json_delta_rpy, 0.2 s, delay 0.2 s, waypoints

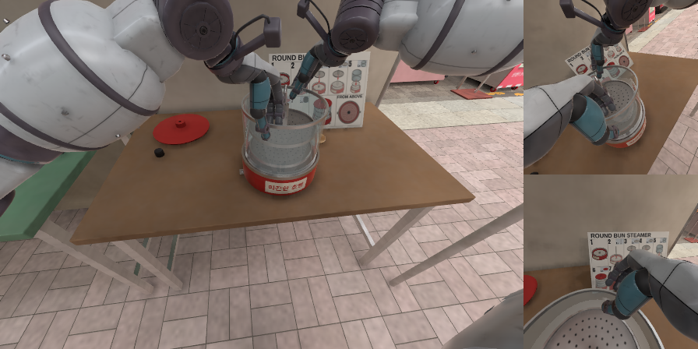R 764 -350 243, 30 33 -89, 73 -68 0, 35, tips 21 30 153, 34 85 155, 9 85 154. L 603 -189 245, -14 -15 -98, -73 68 0, 35, tips 21 -31 153, 34 -87 154, 10 -86 154. Base. Camera 253 -30 487, 64 -26 -73, -37 -93 0

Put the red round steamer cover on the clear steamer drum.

{"right": {"position": {"x": -0.9, "y": 0.5, "z": 39.3}, "rotation": {"roll": 0.1, "pitch": -0.4, "yaw": -0.1}, "grip": 0.46, "thumb": {"thumb_x": 0.0, "thumb_y": -9.4, "thumb_z": -0.2}, "index": {"index_x": 0.0, "index_y": 11.0, "index_z": 0.0}, "middle": {"middle_x": 0.0, "middle_y": 11.0, "middle_z": 0.0}}, "left": {"position": {"x": 0.6, "y": 1.0, "z": 40.8}, "rotation": {"roll": 0.3, "pitch": -0.5, "yaw": -0.2}, "grip": 0.50, "thumb": {"thumb_x": 0.0, "thumb_y": 12.5, "thumb_z": 0.0}, "index": {"index_x": 0.0, "index_y": -11.2, "index_z": 0.0}, "middle": {"middle_x": 0.0, "middle_y": -12.5, "middle_z": -0.2}}, "base": {"forward": -0.1, "left": -0.1, "turn_left": 0.1}}
